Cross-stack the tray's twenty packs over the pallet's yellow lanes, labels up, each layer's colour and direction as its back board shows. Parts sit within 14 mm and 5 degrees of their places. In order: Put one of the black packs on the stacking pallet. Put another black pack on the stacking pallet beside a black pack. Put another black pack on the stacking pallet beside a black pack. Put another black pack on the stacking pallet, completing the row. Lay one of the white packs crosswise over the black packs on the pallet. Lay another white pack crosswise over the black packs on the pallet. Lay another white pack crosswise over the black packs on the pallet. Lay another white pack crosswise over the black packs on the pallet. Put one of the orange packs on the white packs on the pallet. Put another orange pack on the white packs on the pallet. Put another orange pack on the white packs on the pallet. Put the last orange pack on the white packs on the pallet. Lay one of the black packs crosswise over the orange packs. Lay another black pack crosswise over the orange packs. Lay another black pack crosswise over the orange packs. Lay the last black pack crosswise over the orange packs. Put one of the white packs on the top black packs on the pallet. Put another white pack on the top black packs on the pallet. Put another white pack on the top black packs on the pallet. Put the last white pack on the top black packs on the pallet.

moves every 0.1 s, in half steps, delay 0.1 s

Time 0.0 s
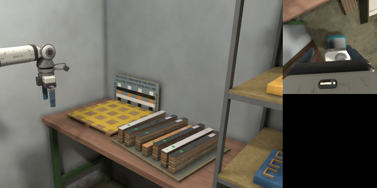C517 R395599529500600501555500417110e338551454

hold
B502500501
B506500503
B512500506
B518500510
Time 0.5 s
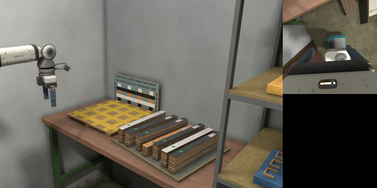C517 R396599529500600501555500417110e339551455

B525500516
B531501520
B537501524
B542501527
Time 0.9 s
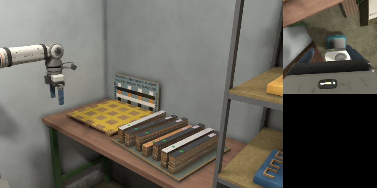C517 R402599536500600501557500418110e347551461

B547502530
B551502533
R499500502 B554502535
B557503535
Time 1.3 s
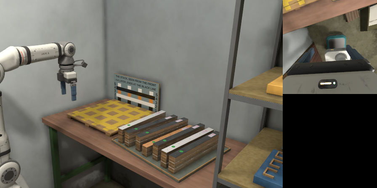C517 R413599553500600501562500422110e361551472

B559503538
B561504537
B561504536
B561505536
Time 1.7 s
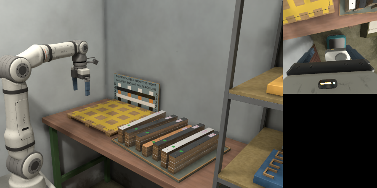C517 R422599571500600501568500426110e378551489

B560505532
B559505530
B557505527
B554505523
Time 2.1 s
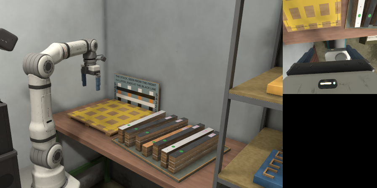C517 R432599595500600501575500434110e395551507

B550505519
B546505514
R500500497 B541505511
B536505509
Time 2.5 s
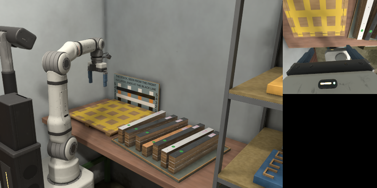C517 R438599614500600501579500439110e408551524

B531506507
B525506504
B519506500
B513506497
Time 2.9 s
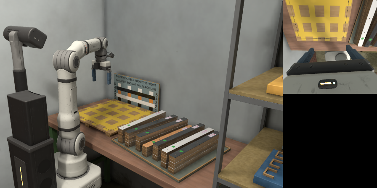C517 R441599624500600501582500442110e415551534

R499498498
hold
hold
hold
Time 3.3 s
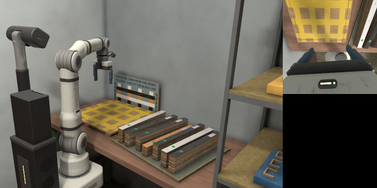C517 R443599627500600501582500442110e417551537

hold
R523510488500502500460 B500500500
R549522476498504501460
R577534464498508501460
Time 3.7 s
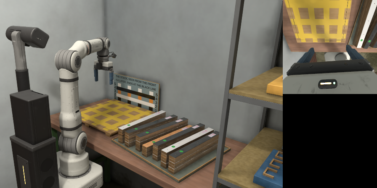C517 R446601625500600500581500442105e417551537

R588540459500508500460
R595542455499508498460
R596544454499508498500
R597546456499510498500
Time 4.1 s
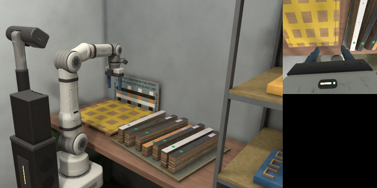C517 R461607618499600500578501438073e416551536

R597546456502510499500
R597546456500508500500
R596548457499508498500
R596550457499508498500
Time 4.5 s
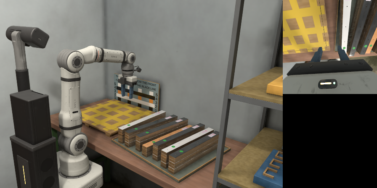C517 R483618607499600500574501432051e419551539

R596552457499510498500
R596554457499510498500
R594554458499508498500
R591556460499508498500
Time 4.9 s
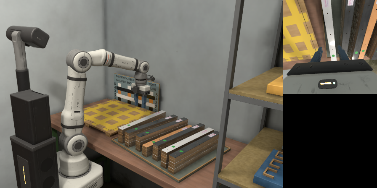C517 R502629598499600500569500428051e427552544

R585558463500508500500
R565554471
R542546481501504497500
R518528491
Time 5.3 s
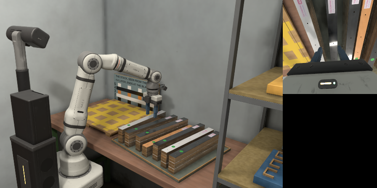C517 R517640591499600500566501425051e438554548

hold
R502500499
hold
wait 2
R503510498
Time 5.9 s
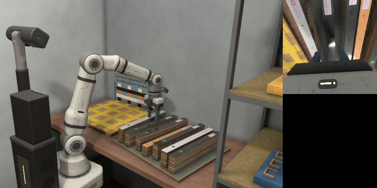C517 R519642590500600500565500424051e440555549

R507524496
R506540494
R502546499
R500546500
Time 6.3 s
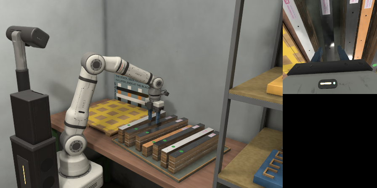C517 R520648589500600500565500424051e442555550

R500538500500500500460
R500524500500500500460
R500510500500500500460
R500504500500500500460
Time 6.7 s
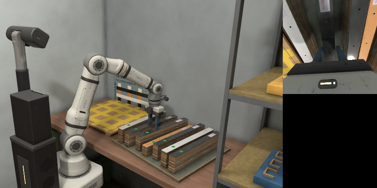C517 R520655590500600500565500424039e444556551

R499502498500500500465
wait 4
R499478498
R498456501
R491440508
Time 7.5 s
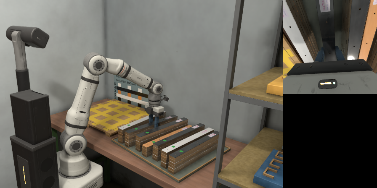C517 R519654590500600500565500424034e444556551

R479444520
R460456542500498500500
R442466562
R429480575500496500500
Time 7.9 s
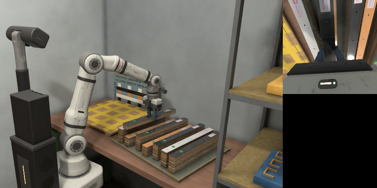C517 R517644592500600500565500424034e439554549

R424488578
R422496579501496502500
R422500582501496502500
R422502582500496500500
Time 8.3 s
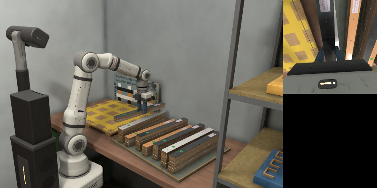C517 R503641607500600500567499425034e434554551

R422504582500496500500
R423506581
R424508583501496502500
R424508583
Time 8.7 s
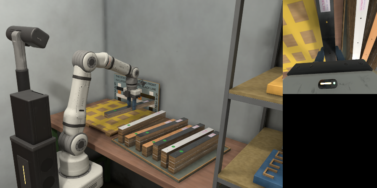C517 R487641624500600499569499427034e431554556

R422510582502496499500
R422512582
R423512581501496502500
R423514581501496502500
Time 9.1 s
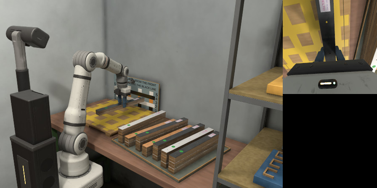C517 R469644643501600500570499429034e430556563

R423516581501496502500
R423516581500496500500
R425518580
R423520581500496500500
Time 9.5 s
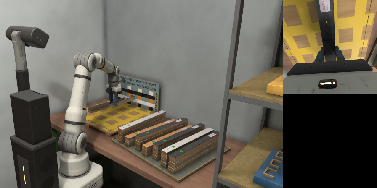C517 R455647657500600500572500431034e428559575

R423520581
R425522580503496501500
R427524579
R429526575501496502500
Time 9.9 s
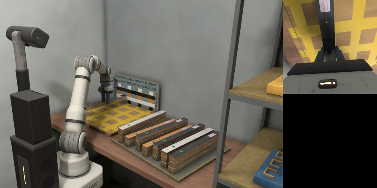C517 R440651674500600499574499432034e424566588

R435530569
R450532552500498500500
R466528536
R483516518
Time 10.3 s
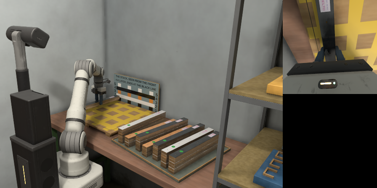C517 R425658690500600499575500434034e420574600

hold
hold
hold
hold
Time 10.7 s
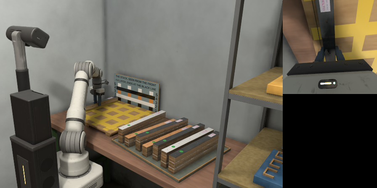C517 R423660692500600500575500434034e419576603

hold
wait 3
R502510499
R503524498
R502524499
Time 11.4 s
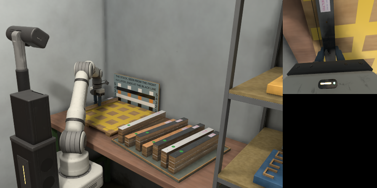C517 R423662692500600500575500434034e419576603

R502514499500498500518
R500504500
hold
hold
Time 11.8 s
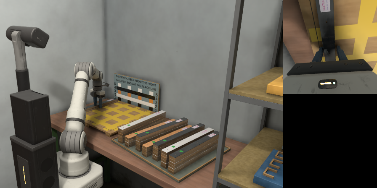C517 R423665692500600500576500435049e419577603

hold
hold
R500476500
R501454497
R511446488
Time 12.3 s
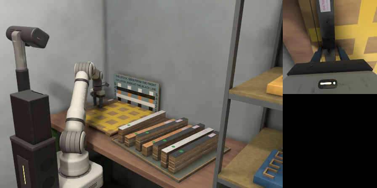C517 R423664692500600500576500435052e419577603

R525456475500502500500
R547464454
R561468436500502500500
R574472423500504500500
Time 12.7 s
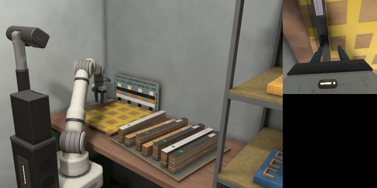C517 R427655689500600500575500434052e421572597

R578476421
R580480420500502500500
R580482420500502500500
R580484420498504501500
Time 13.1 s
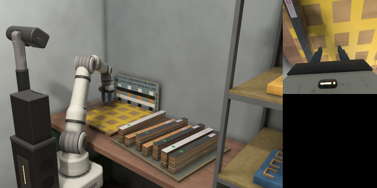C517 R444649671500600501574500433052e426563584

R580484420
R580486420499504498500
R581488419
R581490419499502498500
